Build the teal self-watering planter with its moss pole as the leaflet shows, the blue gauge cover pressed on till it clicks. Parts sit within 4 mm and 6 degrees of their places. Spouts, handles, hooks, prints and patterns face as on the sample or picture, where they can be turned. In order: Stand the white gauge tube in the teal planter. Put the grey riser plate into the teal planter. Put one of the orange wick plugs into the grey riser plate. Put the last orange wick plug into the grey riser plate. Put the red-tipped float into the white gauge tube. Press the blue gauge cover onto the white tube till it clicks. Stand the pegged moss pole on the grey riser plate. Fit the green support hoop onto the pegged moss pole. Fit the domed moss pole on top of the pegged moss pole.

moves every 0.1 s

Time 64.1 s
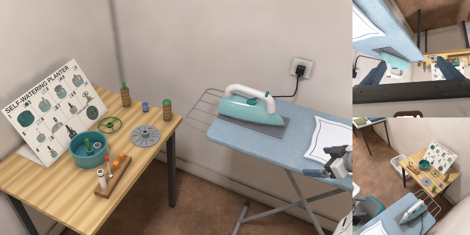C542 R612714431458568560426513434110e599605346

hold
B502500498
B507500493
B513500484
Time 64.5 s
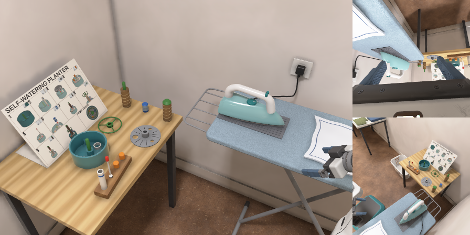C542 R611714431458568560426513434110e598605346

B520499472
B527499462
R500500500 B534499451
R500500500 B540499442
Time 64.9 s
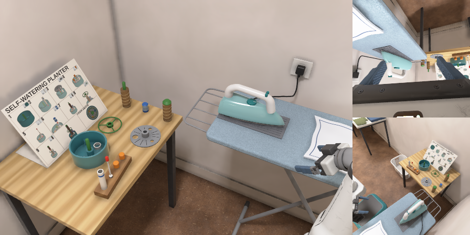C542 R606714434463568563421513440110e589605350

B545499432
B549498423
R501500500 B554497414
B558496407
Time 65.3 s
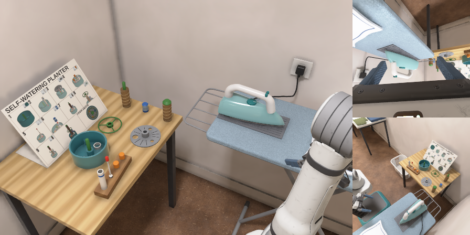C542 R601714440472568568413513452110e573605359

B560496400
B562495393
R500500500500501500500 B564493389
B564493387
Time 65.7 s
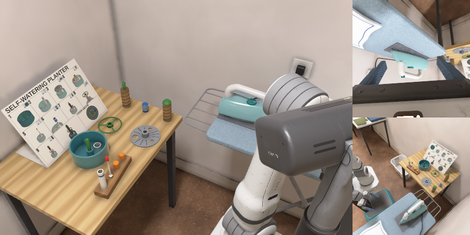C542 R597714447484568571406513467110e554605373

R500500500 B563493387
B562491389
B562489394
B557492402
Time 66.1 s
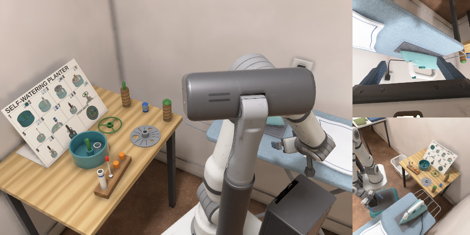C542 R597714453503568573401513492110e538605390

R500499497 B555490408
B552488420
B545492433
B539492445
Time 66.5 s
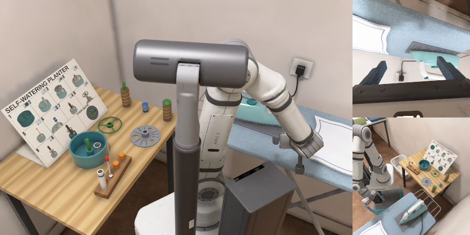C542 R599714455516568571401513510110e528605407

R500499499 B535490462
R502502506 B527492475
R499499498500499500500 B520493484
R498499497 B515492494
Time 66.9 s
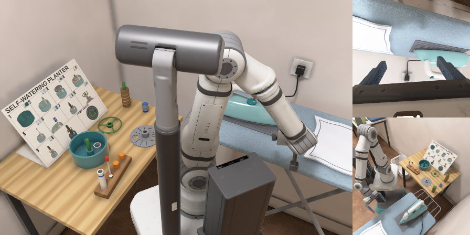C542 R600714458524568569403513520110e525605417

B509492498
hold
R500499498
hold
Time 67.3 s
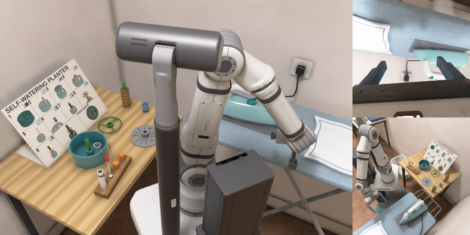C542 R599714459523568569403513520110e524605419

hold
hold
hold
hold
hold
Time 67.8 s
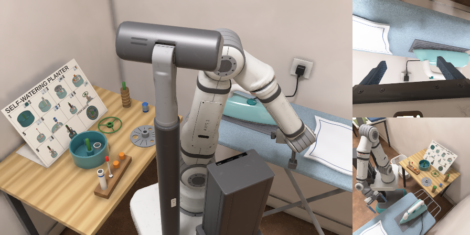C542 R599714459523568569403513520110e524605419

R497497504499498500460 B500500500
R493494509499495499460
R487488516498490498460
R482484522497486498460
